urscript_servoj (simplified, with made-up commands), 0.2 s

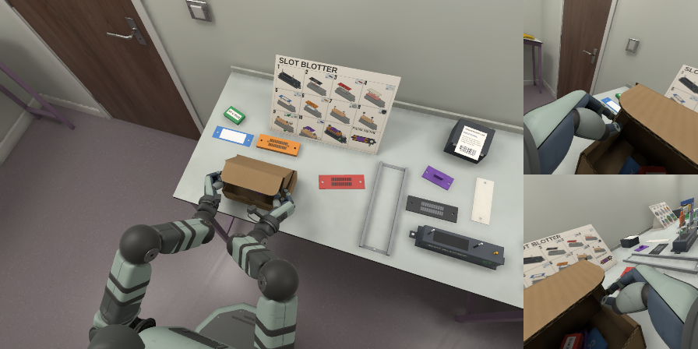R joints 127 -5 43 104 70 38 109, 613 -67 129, 83 41 -39, 44 -90 0, 0, tips 13 34 104, 13 47 106, 5 38 53, -9 36 47. L joints 137 -10 20 113 43 40 110, 619 131 126, 81 -44 -39, -48 -88 0, 0, tips 12 -33 104, 14 -46 106, 5 -38 53, -8 -36 47. Torso joints 701. Base. Camera 243 -245 1184, 35 23 -91, 33 -94 -11
right: servoj([2.2187, -0.0801, 0.7525, 1.8208, 1.2239, 0.6669, 1.9072])
right: rq_move(255)
right: set_thumb([0.013, 0.034, 0.104])
right: set_index([0.013, 0.047, 0.106])
right: set_middle([0.005, 0.038, 0.053])
right: set_ring([-0.009, 0.036, 0.047])
left: servoj([2.3969, -0.1679, 0.3412, 1.9677, 0.7515, 0.6914, 1.9248])
left: rq_move(255)
left: set_thumb([0.012, -0.033, 0.104])
left: set_index([0.014, -0.046, 0.106])
left: set_middle([0.005, -0.038, 0.053])
left: set_ring([-0.008, -0.036, 0.047])
set_torso([0.701])
set_base([0.000, 0.000, 0.0000])

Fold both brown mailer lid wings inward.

right: servoj([2.1738, -0.0984, 0.7255, 1.8419, 1.2423, 0.7444, 1.9883])
right: set_thumb([0.014, 0.051, 0.097])
right: set_index([0.018, 0.025, 0.096])
left: servoj([2.3369, -0.1756, 0.3367, 1.9835, 0.7958, 0.7808, 2.0080])
left: set_thumb([0.014, -0.050, 0.097])
left: set_index([0.018, -0.027, 0.097])
